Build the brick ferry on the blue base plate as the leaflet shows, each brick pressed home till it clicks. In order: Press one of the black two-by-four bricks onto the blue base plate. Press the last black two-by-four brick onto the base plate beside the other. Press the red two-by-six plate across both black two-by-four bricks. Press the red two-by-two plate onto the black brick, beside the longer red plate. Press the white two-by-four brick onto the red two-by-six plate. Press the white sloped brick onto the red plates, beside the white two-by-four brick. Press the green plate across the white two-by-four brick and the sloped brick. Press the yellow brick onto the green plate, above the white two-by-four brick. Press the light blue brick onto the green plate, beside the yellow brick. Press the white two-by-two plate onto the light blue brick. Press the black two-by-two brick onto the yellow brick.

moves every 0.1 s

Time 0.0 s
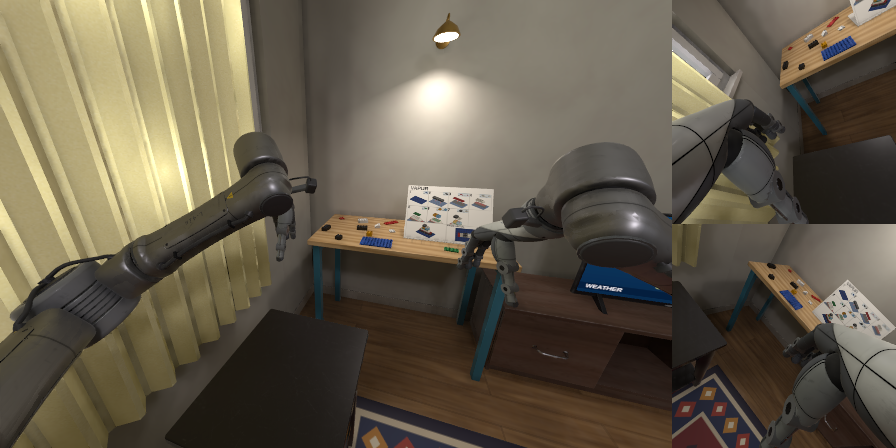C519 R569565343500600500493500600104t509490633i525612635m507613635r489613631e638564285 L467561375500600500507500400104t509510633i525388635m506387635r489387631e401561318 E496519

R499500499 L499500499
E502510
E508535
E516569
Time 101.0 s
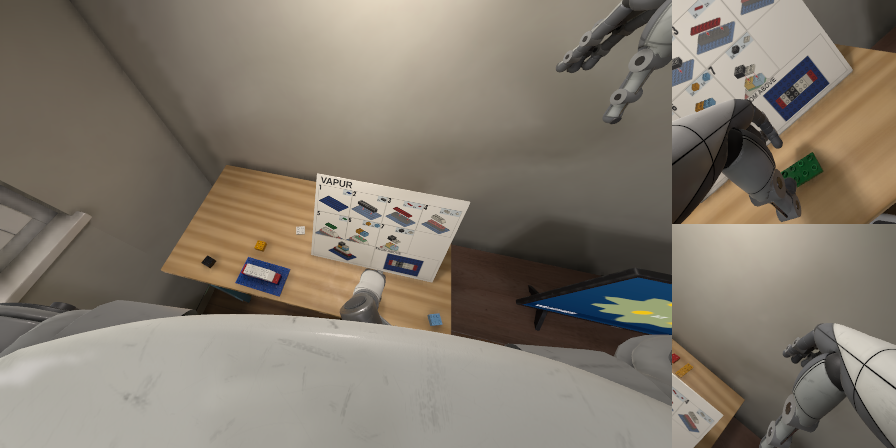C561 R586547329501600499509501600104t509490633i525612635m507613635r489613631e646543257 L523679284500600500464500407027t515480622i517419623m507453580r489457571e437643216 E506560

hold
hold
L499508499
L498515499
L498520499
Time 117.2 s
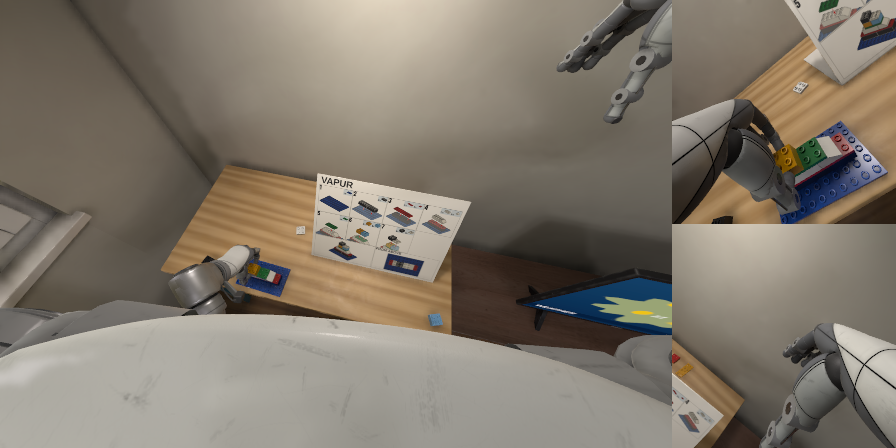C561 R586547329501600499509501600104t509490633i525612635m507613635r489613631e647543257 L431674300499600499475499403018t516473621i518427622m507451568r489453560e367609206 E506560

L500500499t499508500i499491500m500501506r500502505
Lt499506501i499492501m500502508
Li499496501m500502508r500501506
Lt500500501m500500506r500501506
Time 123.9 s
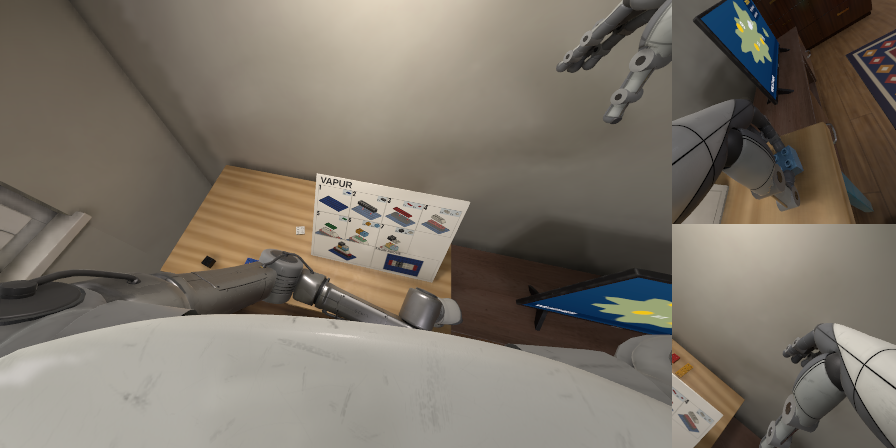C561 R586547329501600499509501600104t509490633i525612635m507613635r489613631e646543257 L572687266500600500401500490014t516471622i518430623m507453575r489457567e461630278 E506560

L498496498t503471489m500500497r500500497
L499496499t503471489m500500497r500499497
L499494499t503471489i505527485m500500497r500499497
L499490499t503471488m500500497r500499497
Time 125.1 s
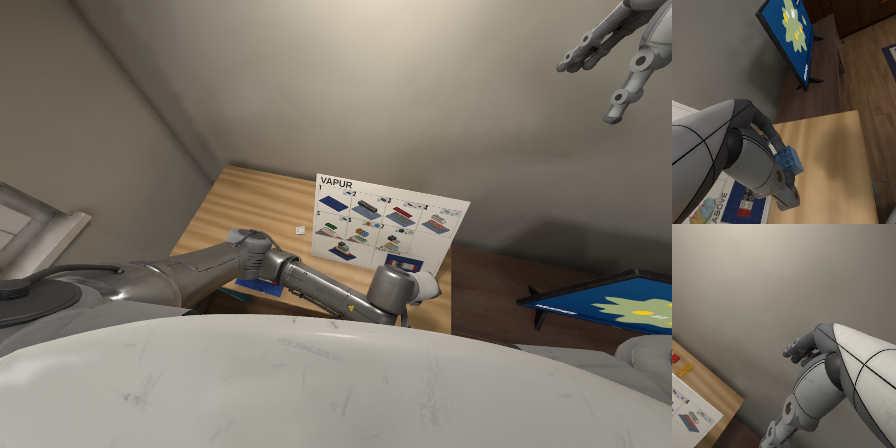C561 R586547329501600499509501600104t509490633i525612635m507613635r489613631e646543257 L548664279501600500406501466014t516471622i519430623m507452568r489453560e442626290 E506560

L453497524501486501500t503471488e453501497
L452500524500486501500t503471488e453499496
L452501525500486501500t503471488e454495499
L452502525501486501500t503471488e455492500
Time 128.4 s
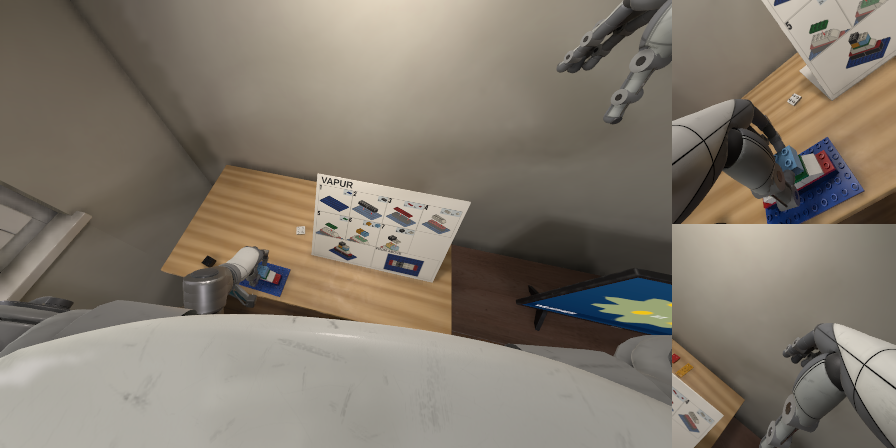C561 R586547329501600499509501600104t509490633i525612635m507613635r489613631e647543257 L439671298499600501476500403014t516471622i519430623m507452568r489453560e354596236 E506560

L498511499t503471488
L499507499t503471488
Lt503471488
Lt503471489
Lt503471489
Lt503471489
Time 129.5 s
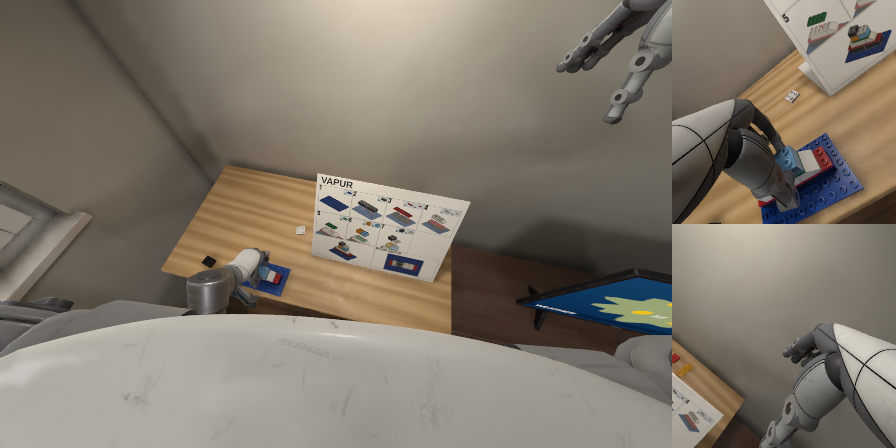C561 R586547329501600499509501600104t509490633i525612635m507613635r489613631e647543257 L439674299499600501476501403014t516471621i519430623m507452568r489453560e355597235 E506560

L499511498t503471490i505527486
L499512498t503471490
Lt503471490
Lt502477494i504520491
L498508497t500492499i501507498
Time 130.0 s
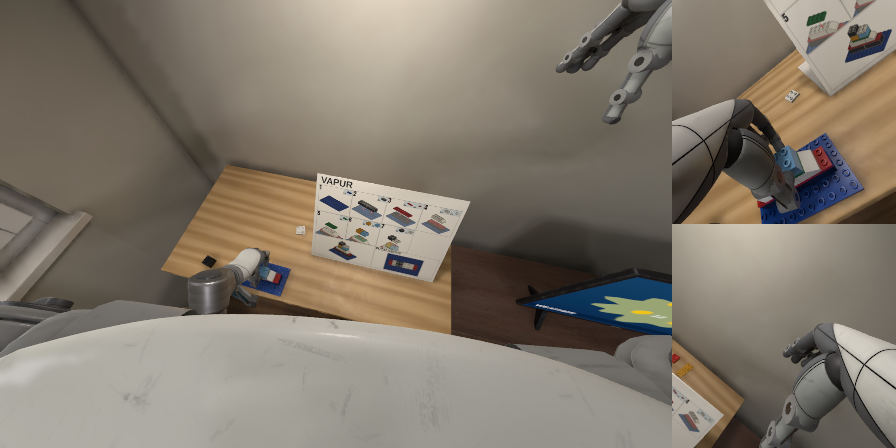C561 R586547330501600499509501600104t509490633i525612635m507613635r489613631e647543258 L439674299499600501476501403015t516472621i519430622m507452568r489453560e355598236 E506560

L498505497t500500501i500500501e503502518
L499503497t500501500i499499500e503502519
L499501498t500501500e503503516
Lt500501499i500500499
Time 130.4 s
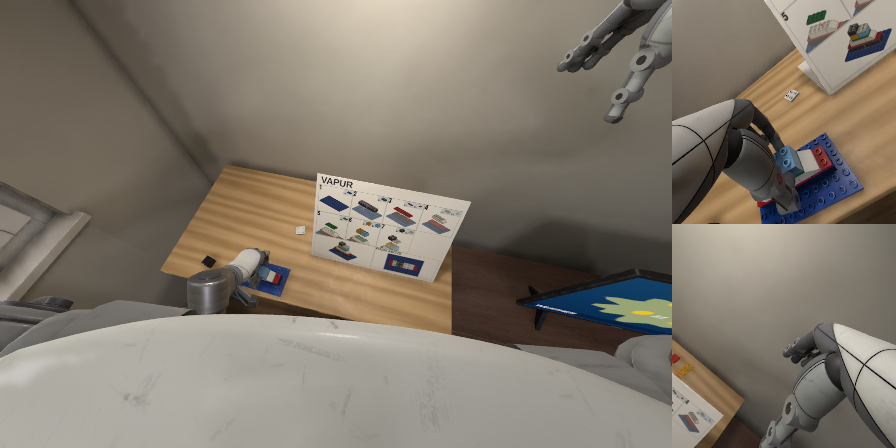C561 R586547329501600499509501600104t509490633i525612635m507613635r489613631e647543257 L439674298499600500476500403018t516474621i518428623m507452568r489453560e355597236 E506560

L499499497t500503500i500498500
Lt499507500i499492500m500501504r500501503
Lt499507501i499489501m500502507r500501505
Lt499504501i499493501m500501509r500501506
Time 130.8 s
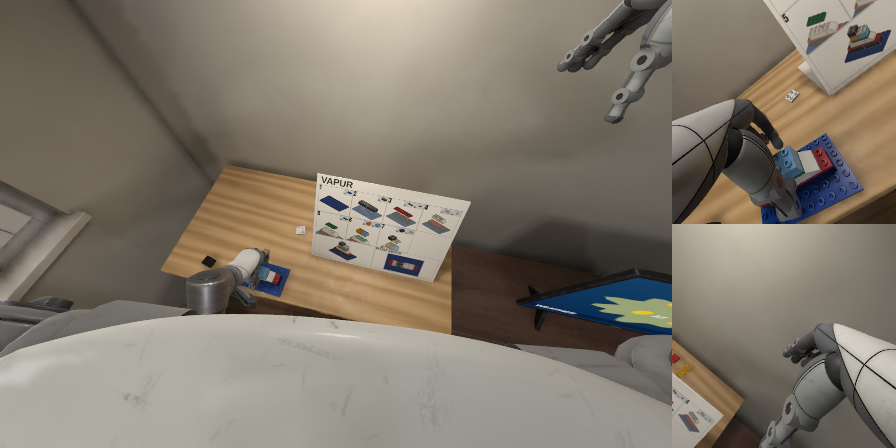C561 R586547329501600499509501600104t509490633i525612635m507613635r489613631e647543257 L439674298499600501476500403028t515480622i517420623m507453573r489454564e355597236 E506560

Lt500500501m500500507r500501506
L499501499m500499505r500501505
L499496499t500499500m500500503r500502504
L500491499m500500502r500501503
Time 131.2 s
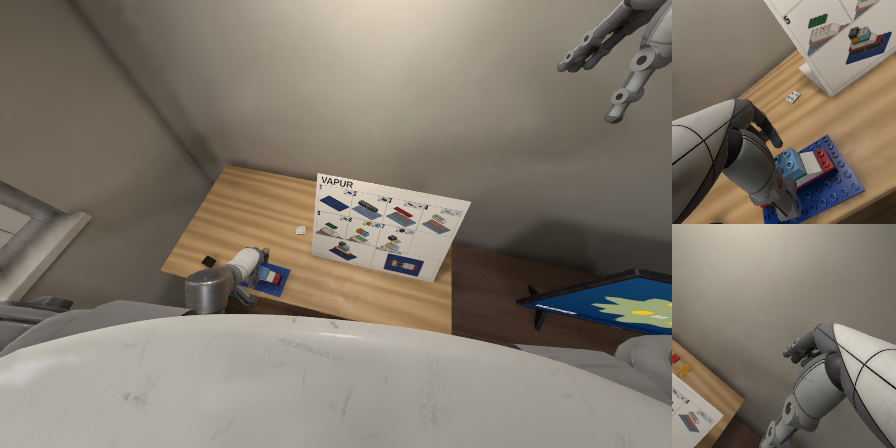C561 R586547329501600499509501600104t509490633i525612635m507613635r489613631e647543257 L439672298499600501476500403027t515479622i517419623m507453579r489456570e354596236 E506560

L502485502r500501502
L505481507
L511486520
L517494531e517515548
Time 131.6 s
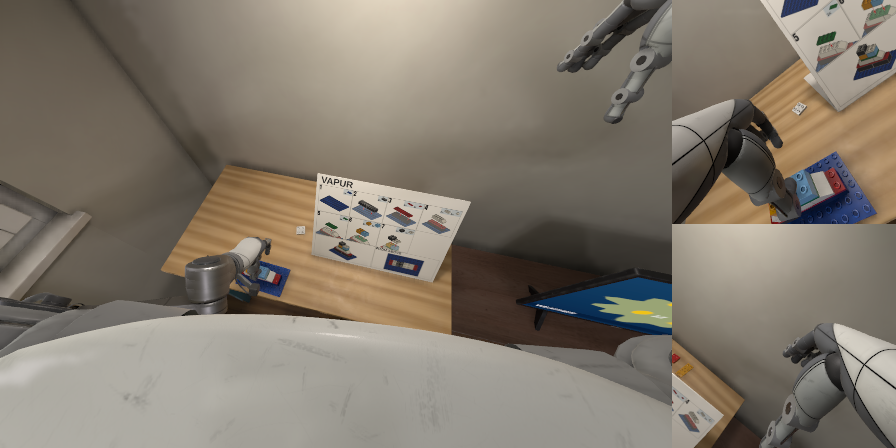C561 R586547329501600499509501600104t509490633i525612635m507613635r489613631e647543257 L442665305499600501476500403028t515480622i517419623m507453580r489457571e355596241 E506560

L522500539499499500500e523520553
L524505542499497499500e529523551
L524508543500492497500e533525546
L524510543500487496500e538528541
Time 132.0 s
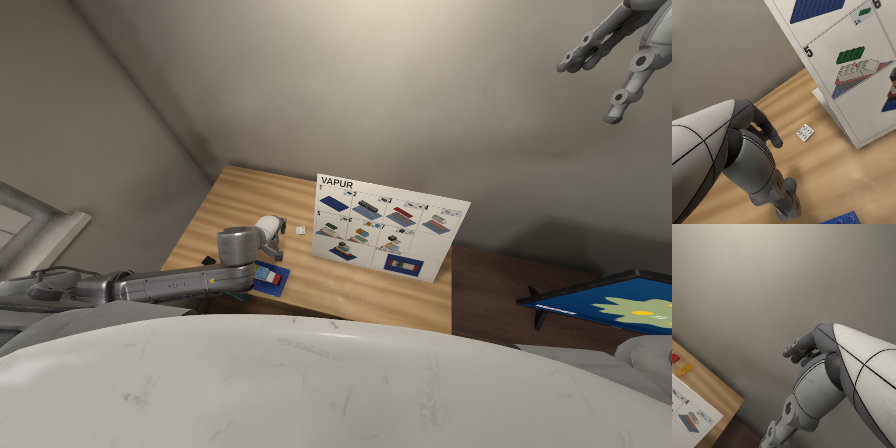C561 R586547329501600499509501600104t509490633i525612635m507613635r489613631e647543257 L452667324502600499485499401028t515480622i517419623m507453580r489457571e364605257 E506560

L523513542500485495500e541528536
L522517540500485495500e542526532
L517520532501488495500e538522525
L512522522501491496500e531518518
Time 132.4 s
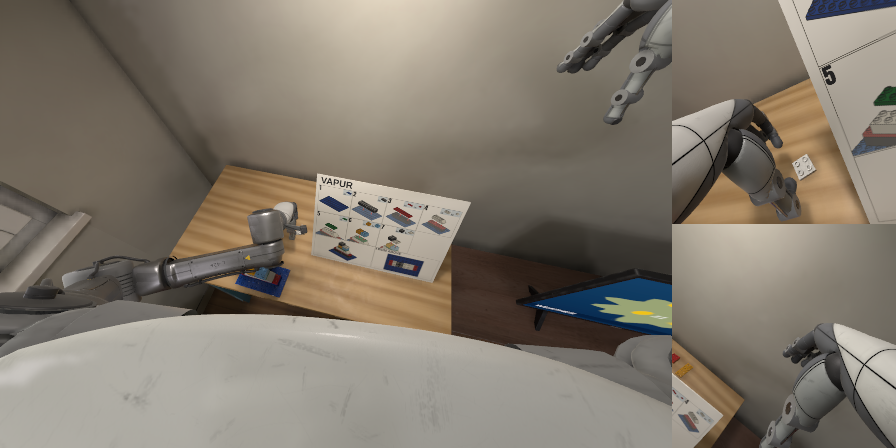C561 R586547329501600499509501600104t509490633i525612635m507613635r489613631e647543256 L461675340510600499505499400028t515480622i517419623m507453580r489457571e378616266 E506560

L506519512501494498500e523512513
L501514503e515506511
L499508498
hold
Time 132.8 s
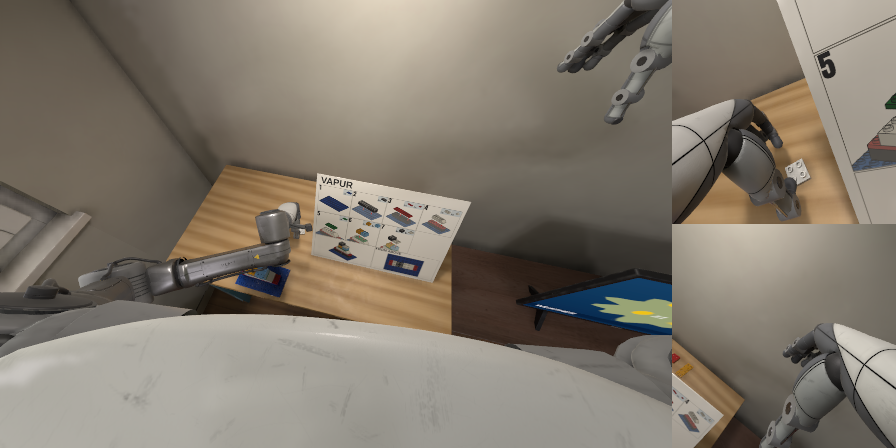C561 R586547329501600499509501600104t509490633i525612635m507613635r489613631e647543256 L463679343511599500508499400028t515480622i517419623m507453580r489457571e383620266 E506560

hold
hold
L499508499501500500500
L499514499
L499518499
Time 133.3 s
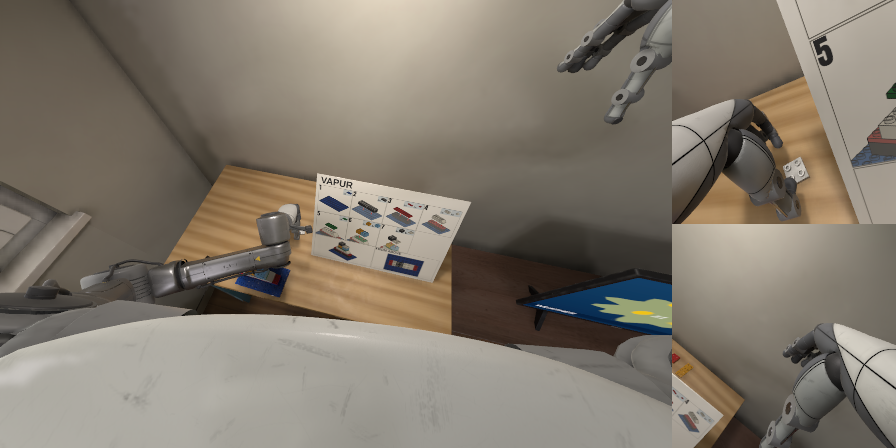C561 R586547329501600499509501600104t509490633i525612635m507613635r489613631e647543256 L462682343511599501508500400028t515480622i517419623m507453580r489457571e384621265 E506560

L500520499
L499517498
L499511498t500499500i500502500
L499507499t501495500i501505500
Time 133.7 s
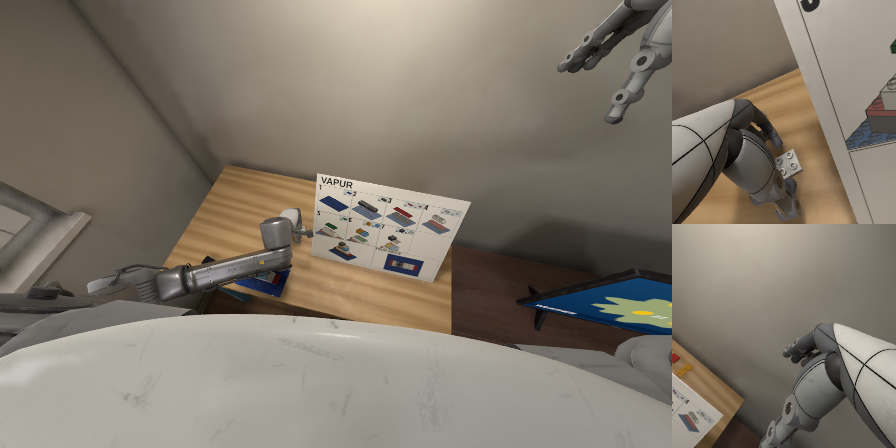C561 R586547329501600499509501600104t509490633i525612635m507613635r489613631e647543256 L462689343511599501508500400027t515479622i517419623m507453580r489457571e386623264 E506560

L500505499t501492500i501508500
Lt502490500i501510500
L499502498t500498500i500502500
Lt500495499i500505499m500500498r500500498
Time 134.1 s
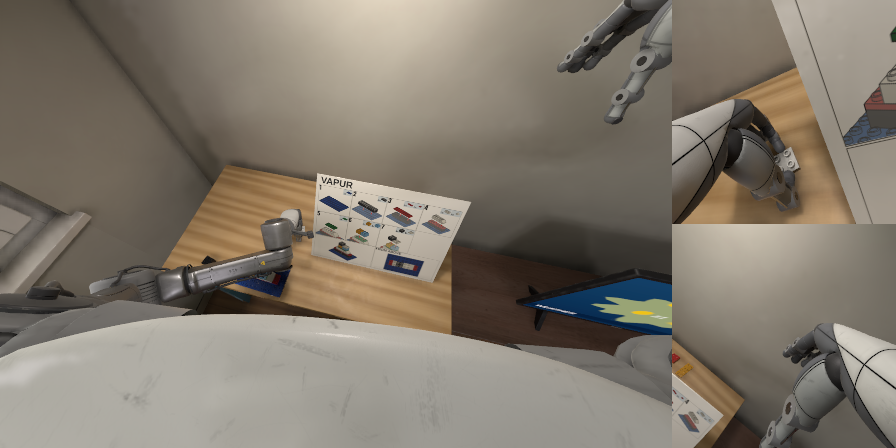C561 R586547329501600499509501600104t509490633i525612635m507613635r489613631e647543256 L463690343511599501508500400015t516471622i518427624m507453580r489457571e386623263 E506560

Lt500496499i501505498m500500496r500500497
Lr500500497
Lt500496499i501505499m500500497r500500497
Lt500496499m500500497r500500497
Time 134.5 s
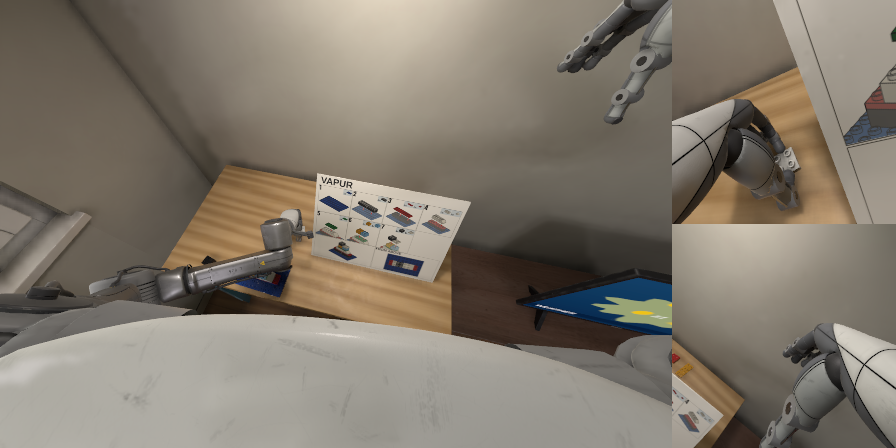C561 R586547329501600499509501600104t509490633i525612635m507613635r489613631e647543257 L462690343511599501508500400014t516471622i518429623m507453575r489457568e386623263 E506560

Lr500499497
hold
L500500499
L500497498
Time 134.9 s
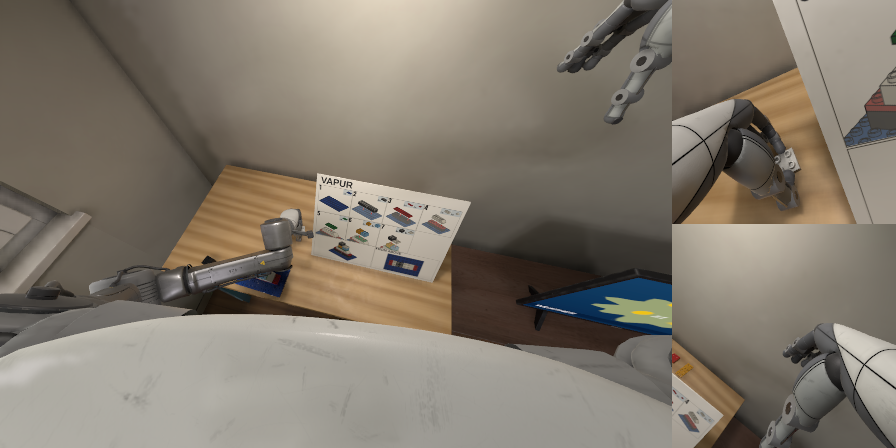C561 R586547329501600499509501600104t509490633i525612635m507613635r489613631e647543257 L462689343511599501509500400013t516471622i518430623m507453574r489456565e386623263 E506560

L499491498t500495499e503495516
L499483498500501500500t500494499i500505499m500500499e500492518
L498473496500504499500t501493499i501506498m500499498r500499498e494487518
L495467491500508498500t501492498i501507497e485481516
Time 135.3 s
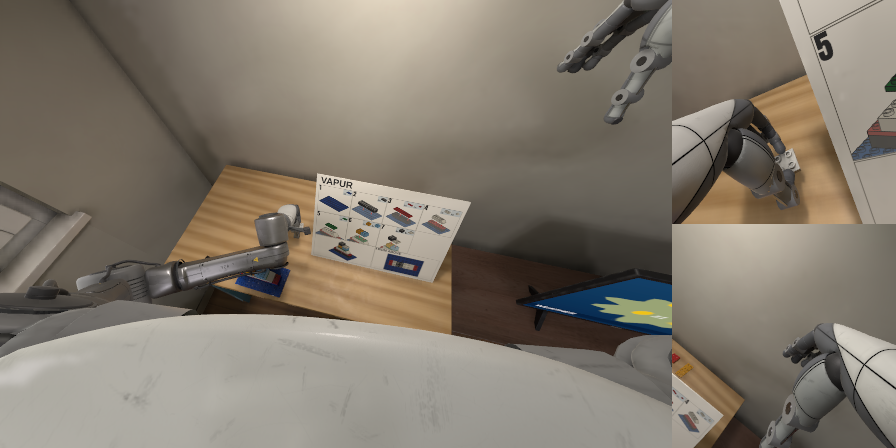C561 R586547329501600499509501600104t509490633i525612635m507613635r489613631e647543256 L462680342512599501505500400013t516470622i518429624m507452572r489455564e382620265 E506560

L490464481500512498500t501491498i502509497m500499497r500499497e475474510
L484465471500514497500e467468503
L479473462499515497500t501491497i501510496m500500497r500499498e464464494
L476483456499515497500e465464487
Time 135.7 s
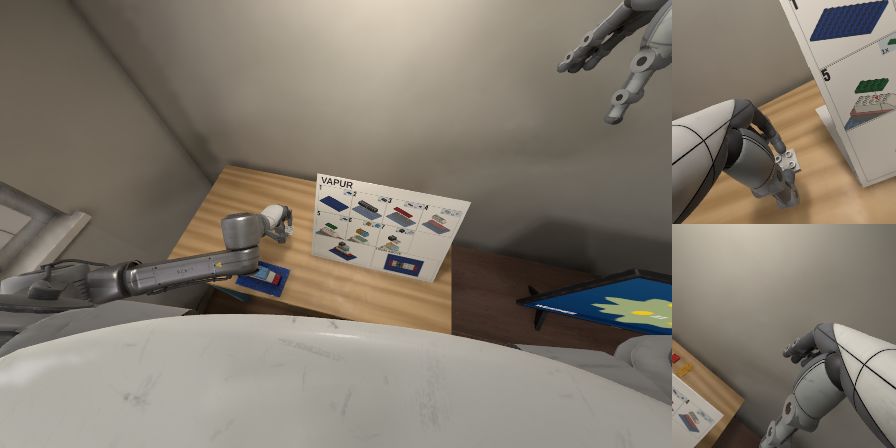C561 R586547329501600499509501600104t509490633i525612635m507613635r489613631e647543256 L455666329515599498484501401013t516470622i518429624m507452569r489454562e367607260 E506560

L474492454499513497500e469466482
L474498454499510498500e475471480
L474501453e480475477
L475503454
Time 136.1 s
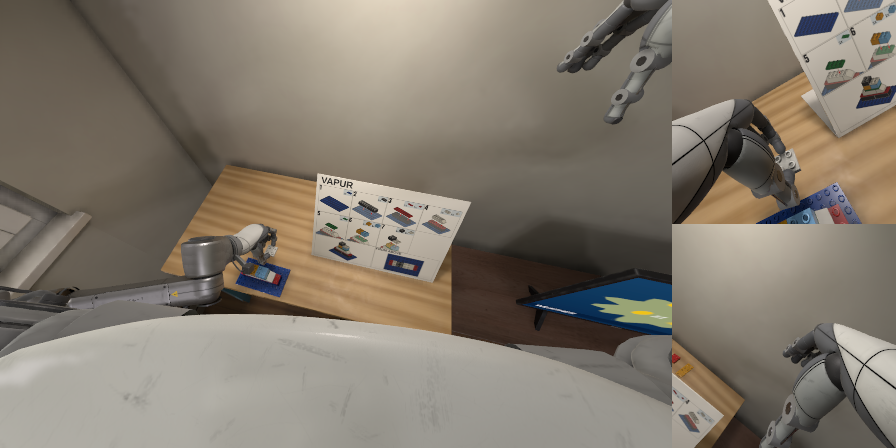C561 R586547329501600499509501600104t509490633i525612635m507613635r489613631e647543257 L445663310517598496473501404013t516470622i518429624m507452568r489454561e353593245 E506560

L479506460499500499500
L483508467
L489509479
L494510489
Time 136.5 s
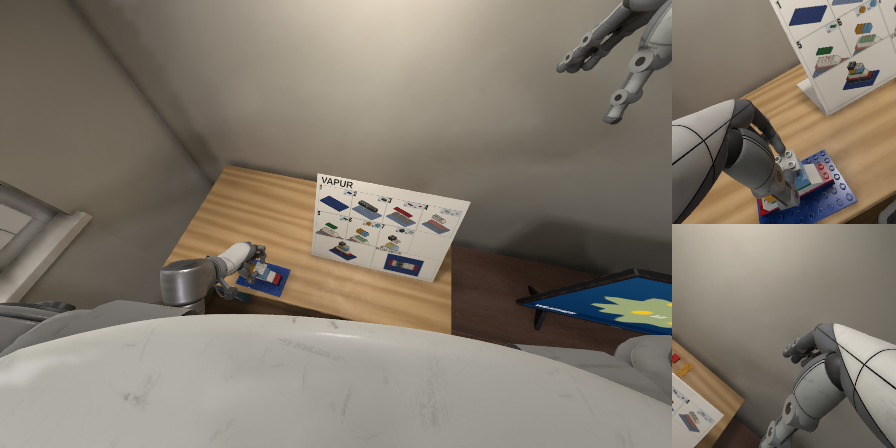C561 R586547329501600499509501600104t509490633i525612635m507613635r489613631e647543257 L439666299518598495473500404013t516470622i518429624m507452568r489454561e350587231 E506560

hold
L499504498
hold
hold
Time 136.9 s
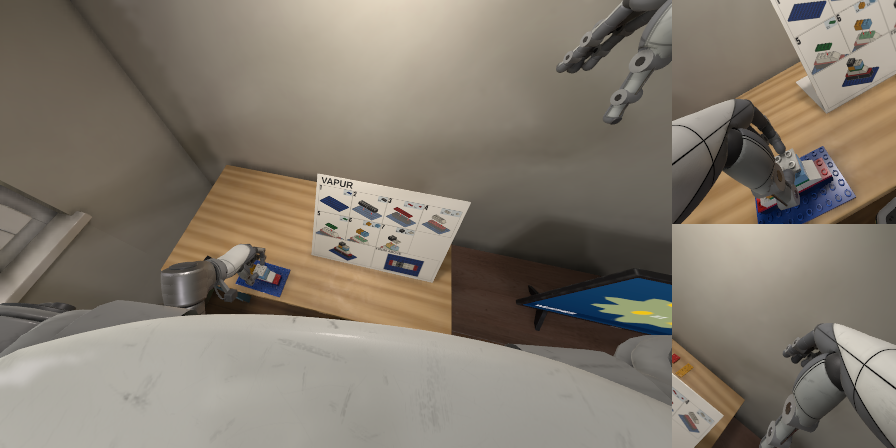C561 R586547329501600499509501600104t509490633i525612635m507613635r489613631e647543257 L439667298518598495473500404013t516470622i518429624m507452568r489454561e350588230 E506560

L500502498502499502500
L500503497503497503500
L501505497
L500505498
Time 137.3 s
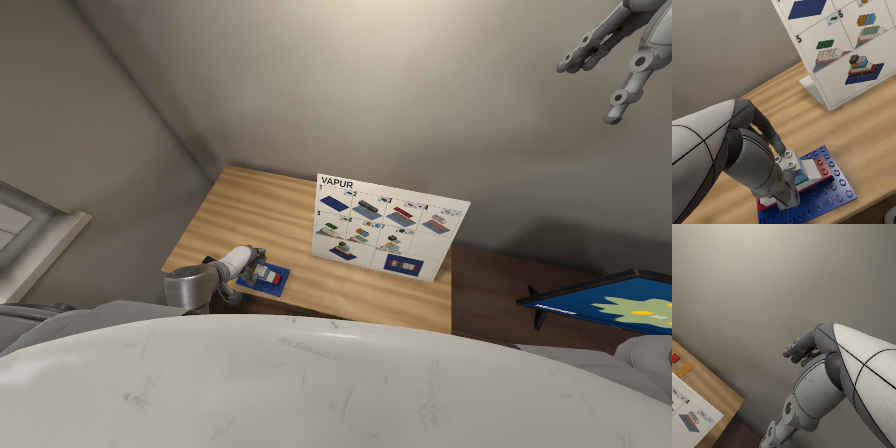C561 R586547329501600499509501600104t509490633i525612635m507613635r489613631e647543257 L439668298515599498475502403013t516470622i518429624m507452568r489454561e351590228 E506560

L499505498
L499506498
hold
hold
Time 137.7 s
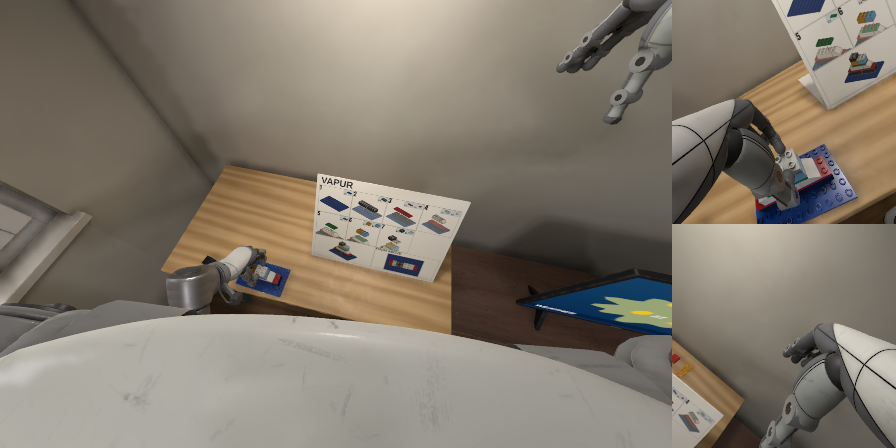C561 R586547329501600499509501600104t509490633i525612635m507613635r489613631e647543257 L439669298515599498475502403013t516470622i518429624m507452568r489454561e352591228 E506560

L500505498t501488497i502511495r500500499
L500508498t501485496i502515494
L500510498t502483495i503516493
L499511498t501481494i503517492m500499499
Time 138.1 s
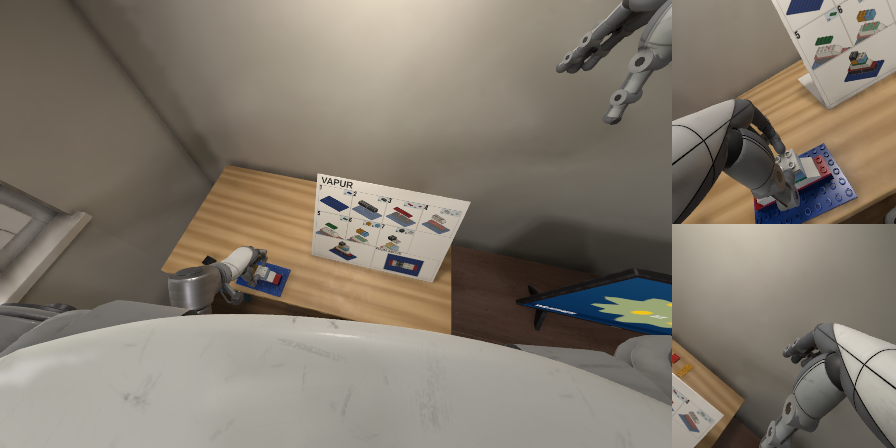C561 R586547329501600499509501600104t509490633i525612635m507613635r489613631e647543257 L439670298516599498475502403014t516471622i518430623m507452568r489454560e352592228 E506560

L499511498t502481494i503518492
L499511498t502479494i504520492
Lt502475492i504523490
Lt502480494i503518492
L499508497t501493499i501507498
L499505497t500501500i500499500
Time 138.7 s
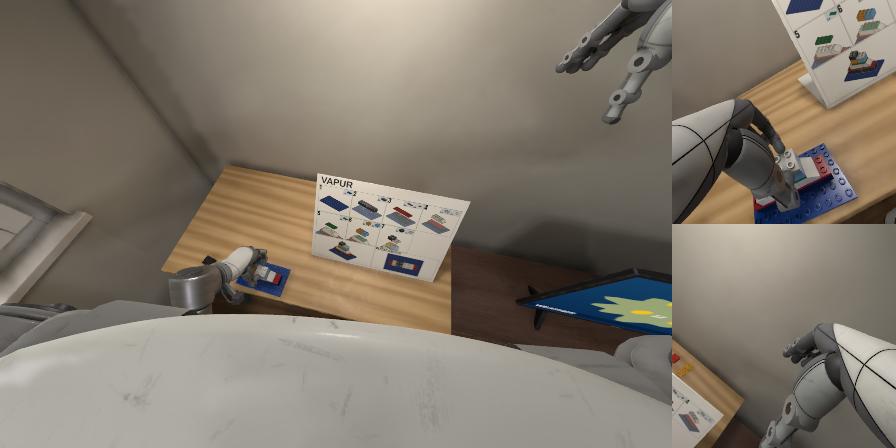C561 R586547330501600499509501600104t509490633i525612635m507613635r489613631e647543258 L439671298516599498475502403015t516471621i518430622m507451567r489454560e352593228 E506560

L499504497e501503519
L499502497i500498500
Lt500502500
L499501497t499504500i499496500
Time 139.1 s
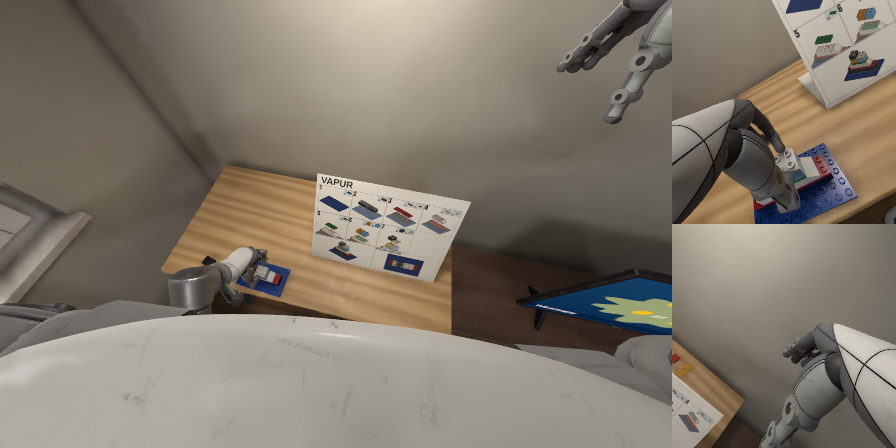C561 R586547329501600499509501600104t509490633i525612635m507613635r489613631e647543257 L439671298515599498475502403017t516473621i518428622m507451567r489454560e352592228 E506560

L499501498t499507501i499491501m500501504r500501503
Li498490501m500501506r500502506
Li499494501m500501506r500503507
Lm500500507r500502507
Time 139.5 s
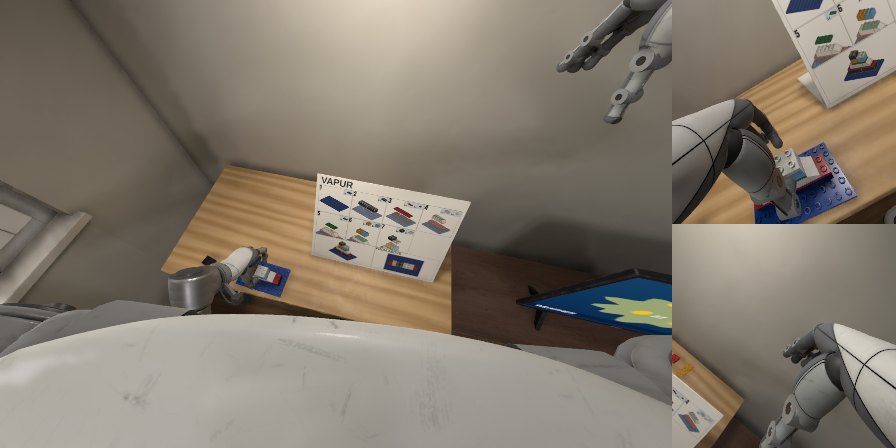C561 R586547329501600499509501600104t509490633i525612635m507613635r489613631e647543257 L439671298515599498475502403027t515479622i516419623m507452573r489456566e352592228 E506560

L499501498m500500506r500501505
L499497498m500501505
L498492498m500501503r500500502
L494487500
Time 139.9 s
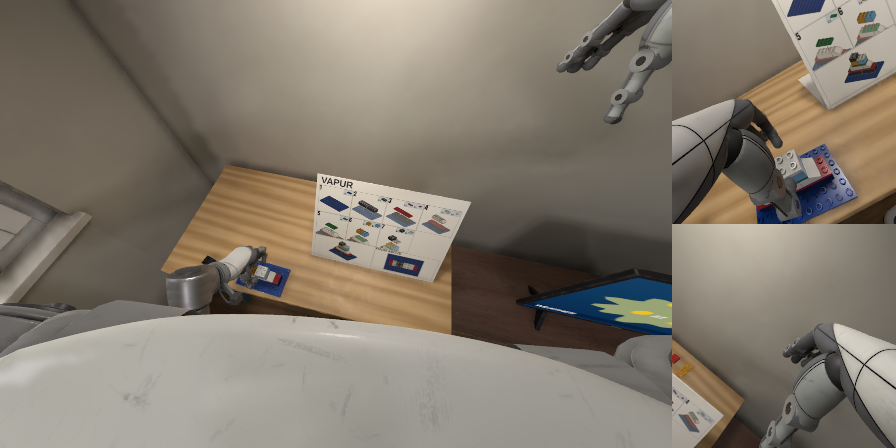C561 R586547329501600499509501600104t509490633i525612635m507613635r489613631e647543257 L438668298515599498475502403027t515479622i516419623m507453579r489457571e351590228 E506560

L487485501
L475489504
L464495507
L457500509501500501500
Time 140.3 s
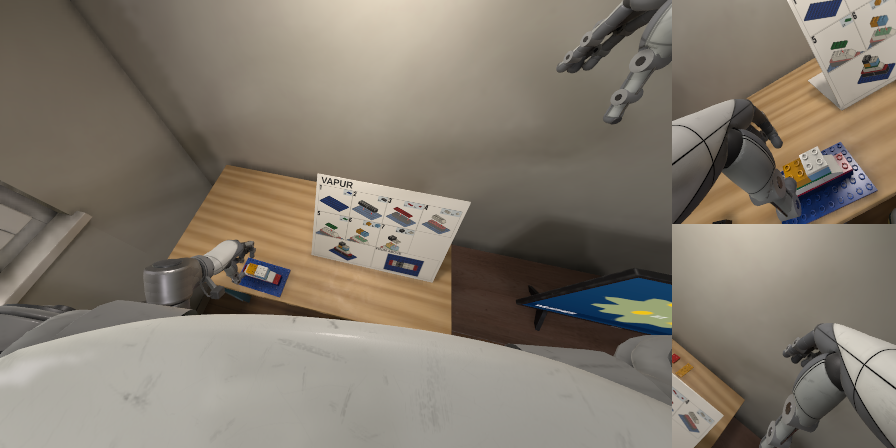C561 R586547329501600499509501600104t509490633i525612635m507613635r489613631e647543257 L429663300515599498475502403027t515479622i516419623m507453580r489457571e346578228 E506560

L455504509501501502500e492473515
L456506509502503506500e494477520
L458507509503505511500
L459508508504507514500
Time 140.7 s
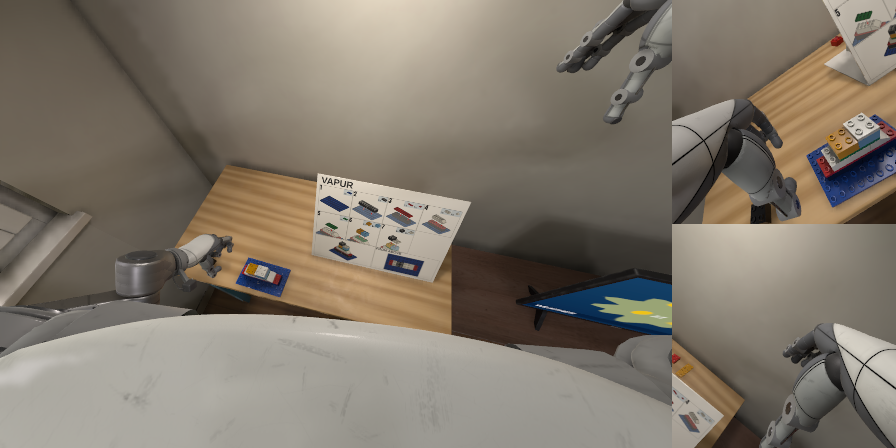C561 R586547329501600499509501600104t509490633i525612635m507613635r489613631e647543257 L410665305506600499470501405027t515479622i516419623m507453580r489457571e343566229 E506560

L458510508505507515500
L459513507506507515500
L463516506506507514500
L471518504505506511500
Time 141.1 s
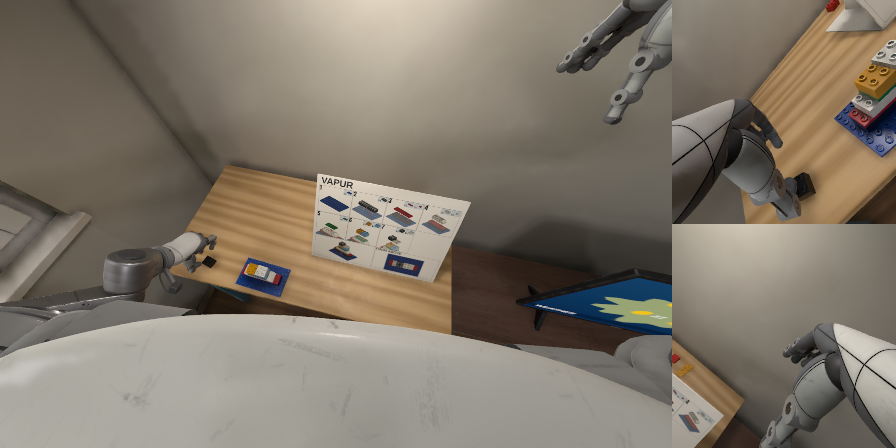C561 R586547329501600499509501600104t509490633i525612635m507613635r489613631e647543257 L392670310485599507459501409027t515479622i516419623m507453580r489457571e343564228 E506560

L480519502503505508500
L489517500502503504500
L496513499
L499507498
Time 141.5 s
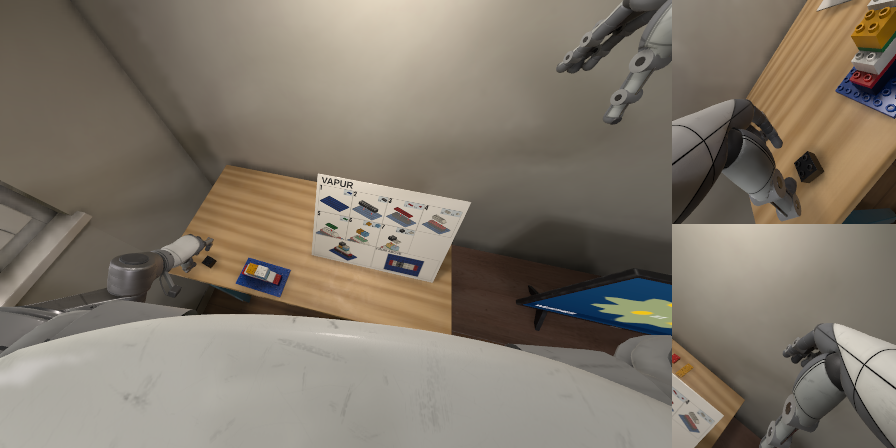C561 R586547329501600499509501600104t509490633i525612635m507613635r489613631e647543257 L386677311478597511455500411027t515479622i516419623m507453580r489457571e344571226 E506560

hold
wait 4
L500500497
hold
hold
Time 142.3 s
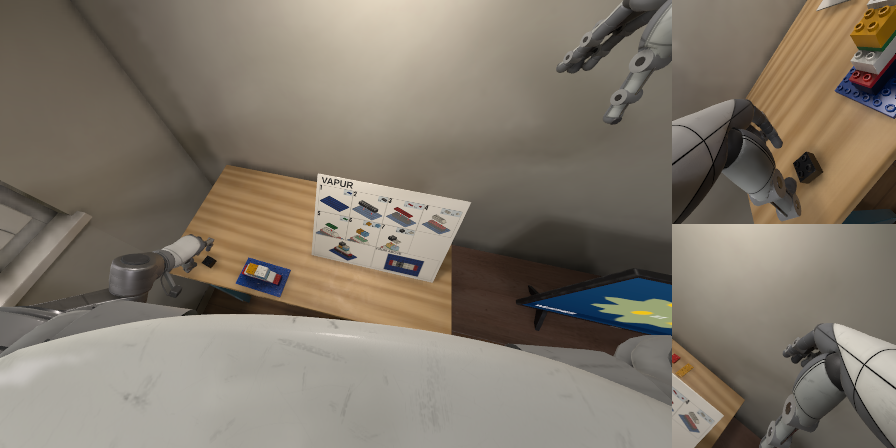C561 R586547329501600499509501600104t509490633i525612635m507613635r489613631e647543257 L386677311478597511455500411027t515479622i516419623m507453580r489457571e344571226 E506560

hold
L500507498
L500512498
L500516498e504516520
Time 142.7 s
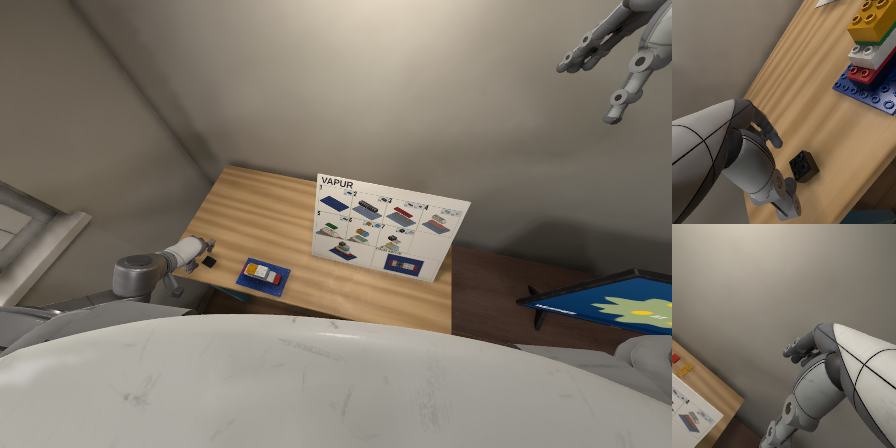C561 R586547329501600499509501600104t509490633i525612635m507613635r489613631e647543257 L386680311478597511455500411027t515479622i516419623m507453580r489457571e345573226 E506560

L500518498e505518520
L499518498e506520516
L500516498t500499500i500502500
L500511498t501495500i501505500
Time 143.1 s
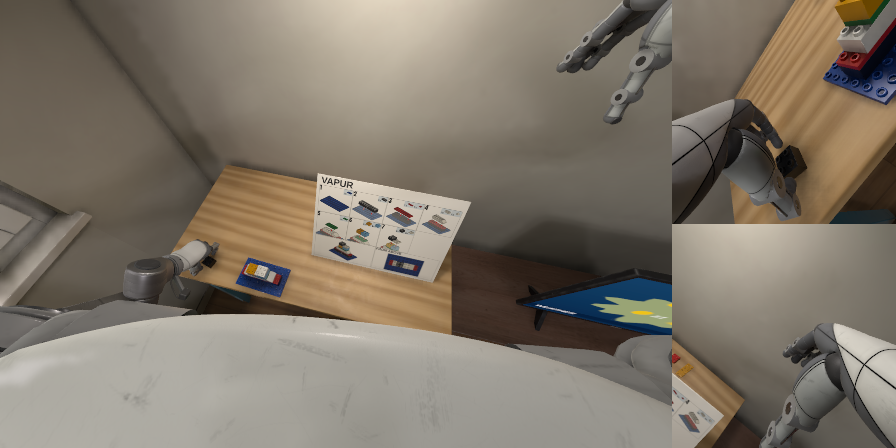C561 R586547329501600499509501600104t509490633i525612635m507613635r489613631e647543257 L386687311478597511455500411026t515479622i517420623m507453580r489457571e347580225 E506560

L500506498
L500503498i501505500
Lt501496500i501505500
Lt500496500i500505500
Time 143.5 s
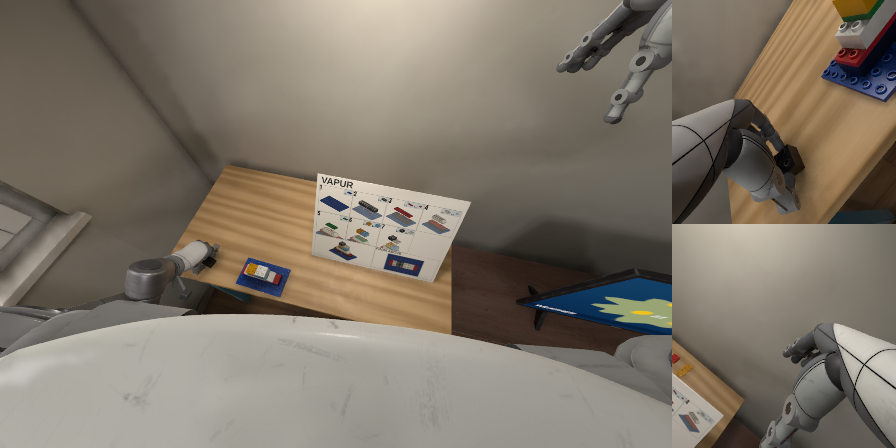C561 R586547329501600499509501600104t509490633i525612635m507613635r489613631e647543257 L386688311478597511455500411018t516474622i518426623m507453580r489457571e348581225 E506560

Lt501496500i500505500
Lt500500499i500501500
Lt501490497i502511496m500500499r500500499
Lt502479493i504521490m500500497r500500497
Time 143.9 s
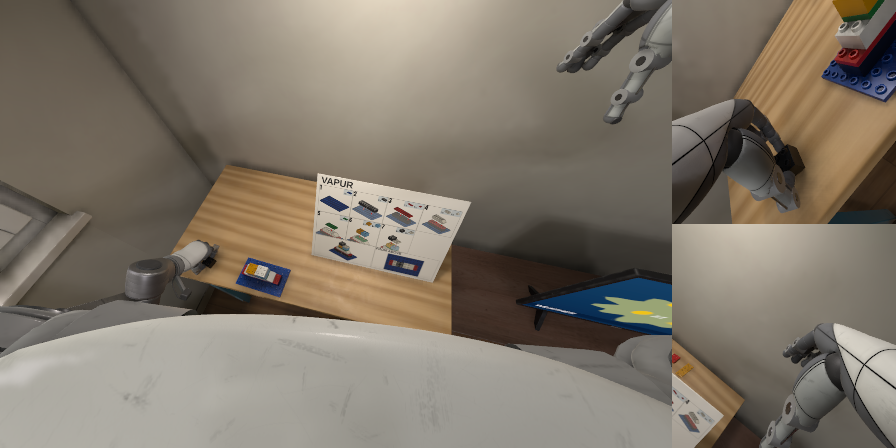C561 R586547329501600499509501600104t509490633i525612635m507613635r489613631e647543257 L386688311478597511455500411016t516472622i518428624m507453580r489457571e348581225 E506560

L500500498t503471490i506527485m500500496
L500497497t502472490i505526486r500500497
L500491497t503471489i506526486m500500497r500500497
L500485497t503471489m500500497r500500497
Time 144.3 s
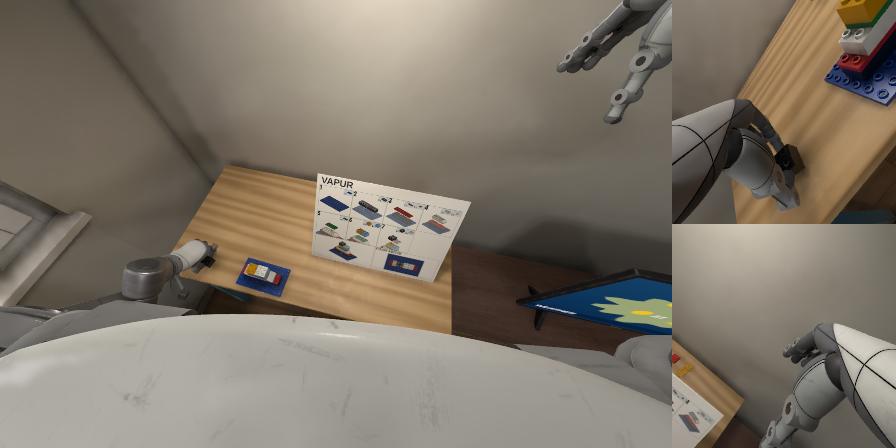C561 R586547329501600499509501600104t509490633i525612635m507613635r489613631e647543257 L386684311478597511455500411013t516471622i518430623m507453575r489457567e347579225 E506560

L502476497500498500500t503471489m500500497r500500497
L506467496500496500500t503471489m500500497r500499497
L514463494500494501500t503471489m500500497r500499497
L523462491500493501500t503471489m500500497r500499497e496480528
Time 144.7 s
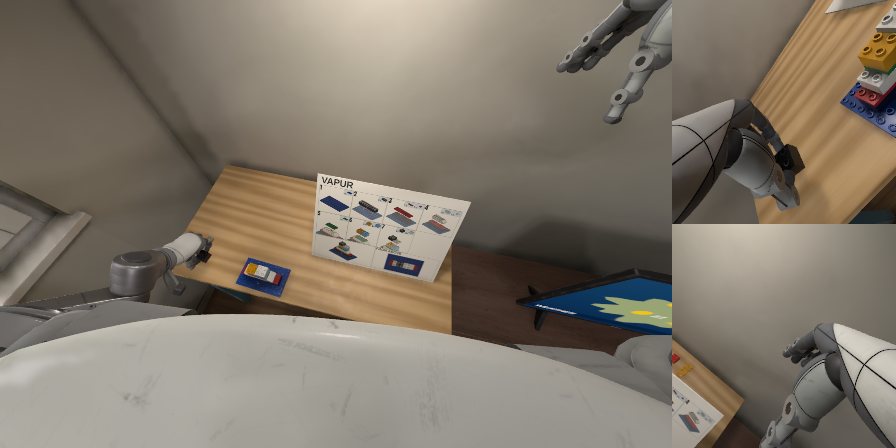C561 R586547329501600499509501600104t509490633i525612635m507613635r489613631e647543257 L391670310477597510461500408013t516471622i518429623m507453571r489456563e344567229 E506560

L533469489500492500500t503471489m500500497e500498525
L541479488501492500500t503471489m500499498r500499498e505521521
L546488486501494501500t503471489m500499498
L548494486500496501500t503471489m500499499r500498499
